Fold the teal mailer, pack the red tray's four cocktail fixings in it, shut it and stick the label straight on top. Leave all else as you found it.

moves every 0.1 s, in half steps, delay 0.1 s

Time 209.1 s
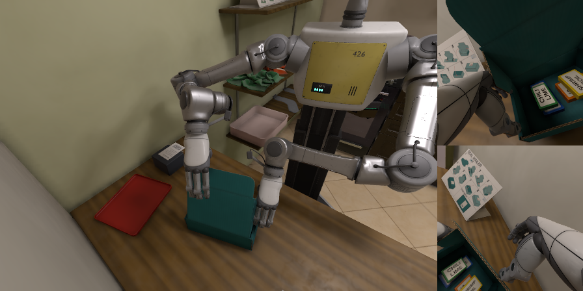C539 R483615350499600499494499400067t512510634i525593635m507594635r489595631e459585460 L524660352489599505522498598068t512490634i525404635m507406636r489406631e619608345

R515554534
R512566522t499494500
R503572503t499494500
R496568486t499494500
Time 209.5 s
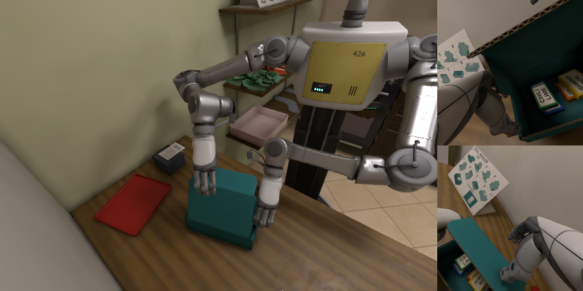C539 R486625357500600500494500400067t512511634i525593635m507594635r489595631e461590465 L524660352489599505522498598068t512489634i525404635m507406636r489406631e619608345

R488558471t499494500
R484542462
R488518471t500499500
R495492488t501504500
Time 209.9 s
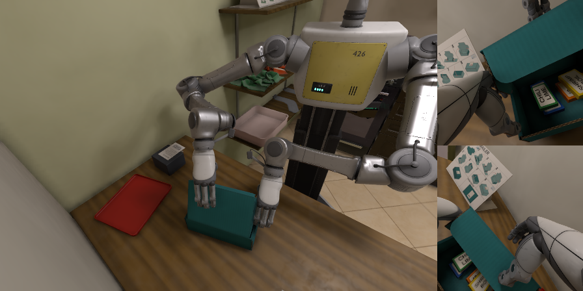C539 R484634352500600501494501400076t511501634i525593635m507594635r489595631e463595461 L524660352489599504522498598068t512489634i525404635m507406636r489406631e619608345

R499460502t501506500
R498436506t501506500
R482424497t501506501
R460424486
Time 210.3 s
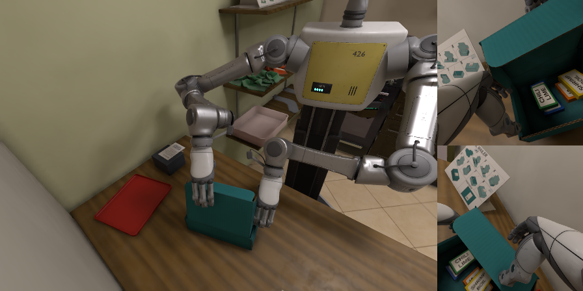C539 R483625352500600500494500400071t511506633i525593635m507594635r489595631e460589461 L524660352489599504522498598068t512489634i525404635m507406636r489406631e619608345

R441436487
R436452491t500500499
R457474498t500499500
hold
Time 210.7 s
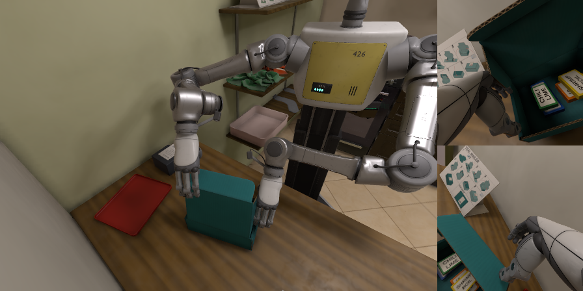C539 R472613350500600500494500400068t512509634i525593635m507594635r489595631e458581460 L524660352489599504522498598068t512490634i525404635m507406636r489406631e619608345

Rt500499500
hold
R498502501496500499500t500501500i500498500m500498500r500498500 L505530504506500493500
R478504517481498492500t501505500i500495500m500495500r500495500 L503530503504500487500
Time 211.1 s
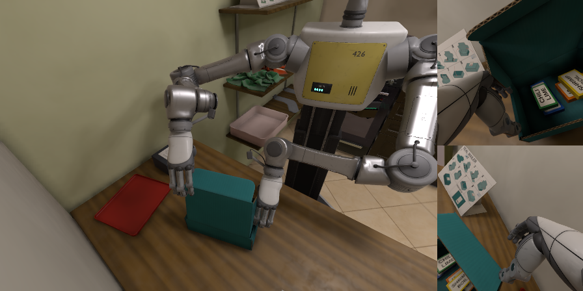C539 R471613350500600500494500400069t512508634i525593635m507594635r489595631e458581461 L524660352489599504522498598068t512490634i525404635m507406636r489406631e619608345

R459508534467496486500t501508500i500492500m500492500r500492500 L501528504500500479500
R441514549454494480500t501505500i500495500m500495500r500495500e511504624 L503528505500500479500
R437520552450494479500t501504500i500495500m500495500r500495500 L503528505
R447528538457496483500t501503500m500496500r500496500 L505530504505500491500
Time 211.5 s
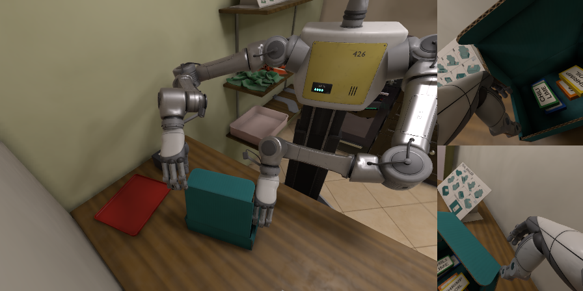C539 R462615356511596476496476403055t513515634i525586635m507587635r489587631e460582483 L524660352498600501522499598068t512490634i525404635m507406636r489406631e615606346

R464542523468498488500m500499500
R482556505483500493500t501511499i500493499m500497499 L508530500506498495500
R492564493t500501500i500499500m500499500
R497562489
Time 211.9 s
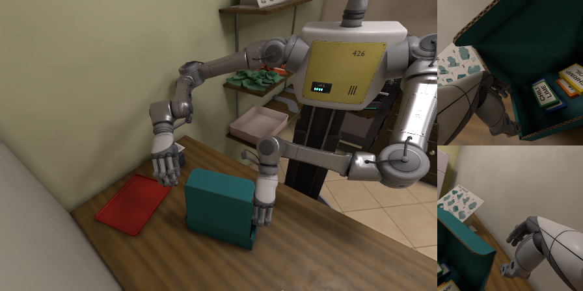C539 R456623359519589458495458409043t514522634i525580635m507583635r489584631e463589489 L524660352498600501522499598068t512489634i525404635m507406636r489406631e614606347

R500552492
R501532496
hold
hold
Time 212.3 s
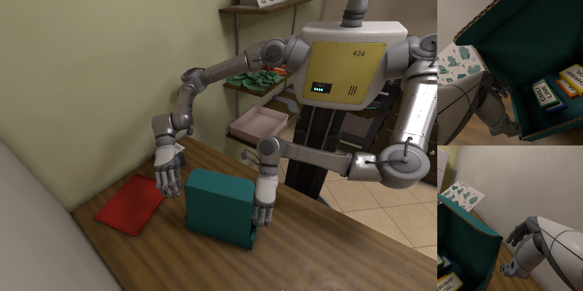C539 R456632358519589458495458409048t513519634i525582635m507583635r489584631e464593487 L524660352498600501522499598068t512490634i525404635m507406636r489406631e614606347

hold
hold
R511500497502500501500 L508530502507500498500
R522500496504500501500 L508530502508500502500
R532500497506502500500
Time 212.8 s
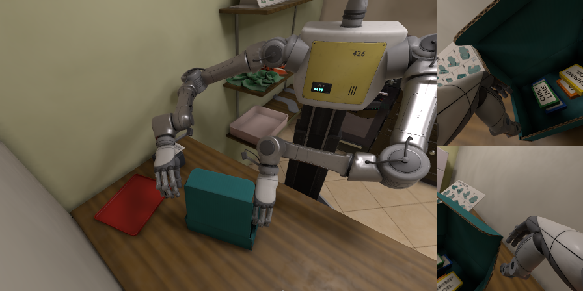C539 R457632358519589459495459409048t513519634i525582635m507583635r489584631e465594487 L524660352497600501522499598068t512490634i525404635m507406636r489406631e616607346

R536500498 L508530502507498498500
R534502498502500499500
R531502501
R524504503498500499500
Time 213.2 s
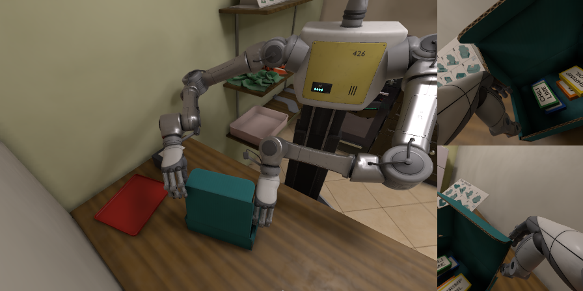C539 R463633358518590461494462408048t513518634i525582635m507583635r489584631e466596487 L524660352495600502522499598068t512490634i525404635m507406636r489406631e616607346

R519504508494500500500
R514510517485500502500
R512514524477500501500
R512520531473500500500
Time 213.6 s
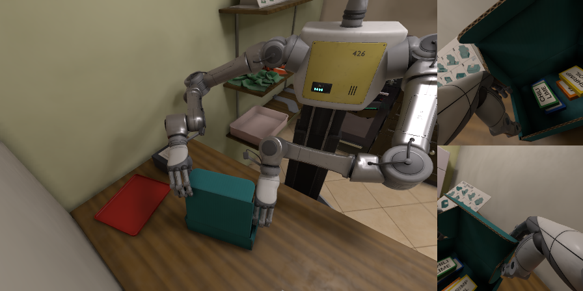C539 R467634360518587455495455411049t513518634i525584636m507583635r489584631e469601493 L524660352495600502522499598068t512490634i525404635m507406636r489406631e616607346

R511522533470500502500 L506530502507500496500
R511524534470500502500 L506530502507500498500
R511524533470500502500 L508530500508500500500
R510526530477500501500i500495499 L508530500510498507500
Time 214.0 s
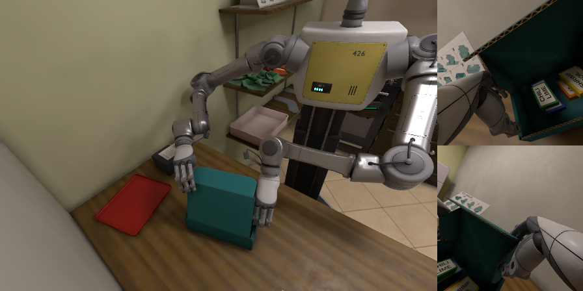C539 R469637366517576438495438422050t513518634i525587636m507583635r489584631e473601503 L524660352494600503522499597068t512489634i525404635m507406636r489406631e617607346

R508526528483500501500t500503500i500497500m500499500r500497500 L510530501512498514500
R508526523489500501500t500508499i500495499m500498499r500496500 L510530501512500514500e533520495
R506522516494500500500t501510499i499494499m500497499r500496500 L508530500512500510500
R503516509t500507499 L506530502510500503500
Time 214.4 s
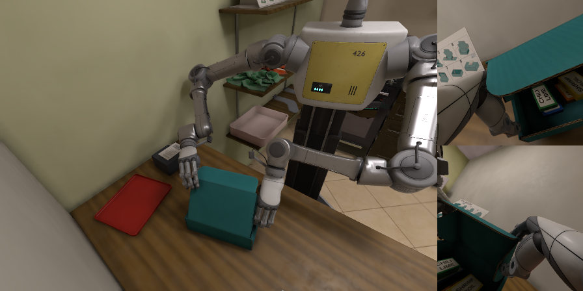C539 R470642371516569429496429430046t514522634i525586635m507582635r489581631e471595505 L524660352483598507522497597068t512490634i525404635m507406636r489406631e623610344

Rt500503500r500498500
R500502500500500500500t499500500i500497500
Rt499498500m500499500
Ri500498500
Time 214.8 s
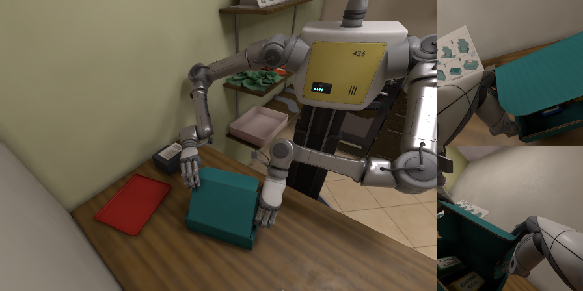C539 R470643372516568429496428431043t514524634i525585635m507581635r489578631e471594505 L524660352481598507522497597068t512489634i525404635m507406636r489406631e624610344

Rt499498500
Rt499498500
Ri500499500
hold
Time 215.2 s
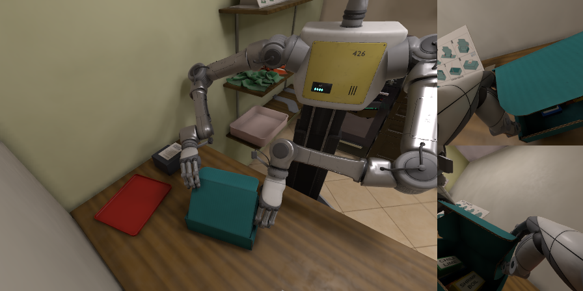C539 R470643372516568429496428430045t514522634i525586635m507581635r489578631e471594505 L524660352481598507522497597068t512489634i525404635m507406636r489406631e624610344

Rt500499500m500500501
R505504506506502500500t499498500m500501500r500501500 L506530502510500507500
R512508514515506498500t499496500i500500501m500503500r500505500 L508532500515500519500
R518506524532508497500t499494500i500501500m500504500r500509500e603642539 L510532501518502524500
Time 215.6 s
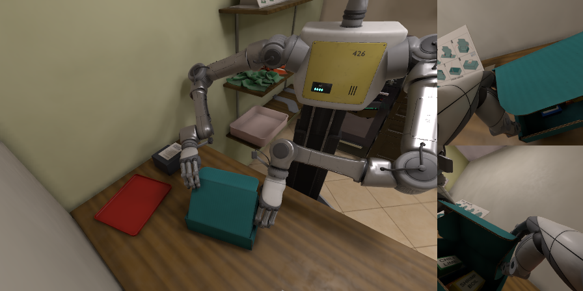C539 R471643372516570431495430428049t514520634i525587635m507583635r489579631e475601508 L524660352476597509522496597069t512490634i525405635m507406636r489406631e628612344

R516502532547510495500m500504500r500508500e589620516 L510532503516502517500
R505494525561508493500t499496501e522544482 L507530504512502508500
R501490511567504493500t500498501i500497500e457474456 L503530503508500500500
R498484501569502491500i500496500
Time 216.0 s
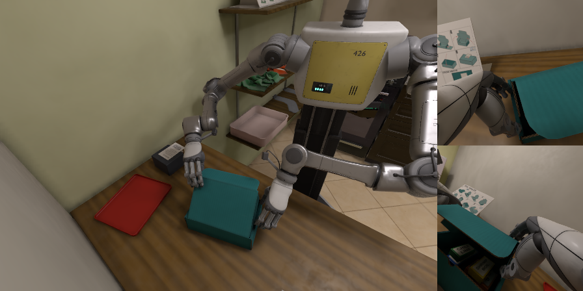C539 R473644378516589457489459410060t513514634i525590635m507589635r489588631e482613506 L525660352464592514524494597069t512490634i527404635m507406636r489406631e634615343

R499484498569500491500t500501500i500495500m500498500
R499484496565500492500
R499486496558500494500i499496500m500497500 L501528504
R501490498541500496500t500502500i499498500m500498500r500498500
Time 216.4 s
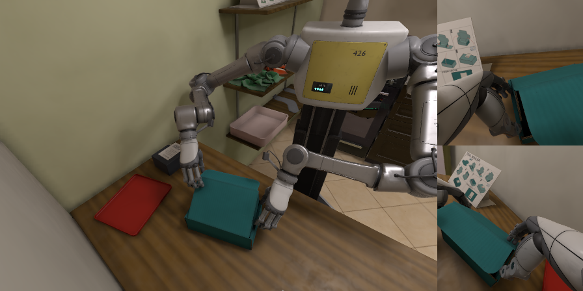C539 R473641379521598502487504401058t513514634i525587635m507590636r489588631e467598489 L525660352464592514524494597069t512491634i527405635m507406636r489406631e634615343

Rt500500499i499500500m500497500r499500500
Ri500501500m499496500
Rt500499500m499495499r500501500
hold
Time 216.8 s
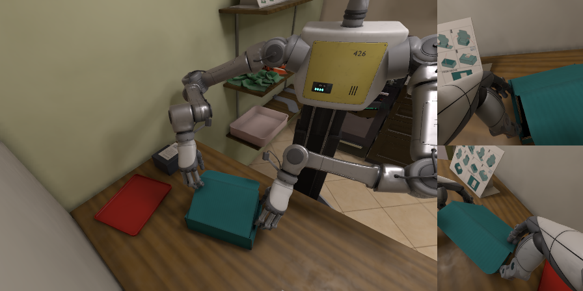C539 R473640380523596514487517402058t513514634i524586635m507590636r488587631e465595485 L525660352464592514524494597069t512491634i527405635m507406636r489406631e634615343

R514502496502498507500m500494499
R532502491504496514500
R550504486504496520500m500495500
R559504484501496525500
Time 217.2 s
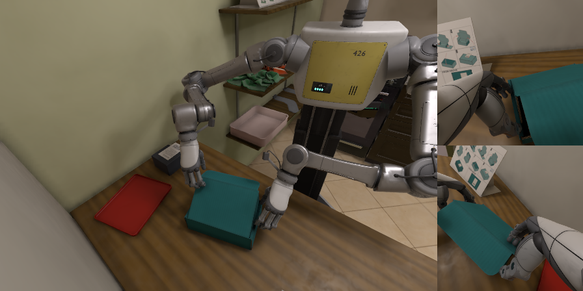C539 R477640379516597516487518402056t513514634i524586635m506586635r489588631e465597482 L525660352464592514524494597069t512491634i527405635m507406636r489406631e634615343

R562504489487496523500
R561504497470498518500m501500500
R554506508452498513500
R544508513441498510500m501501500
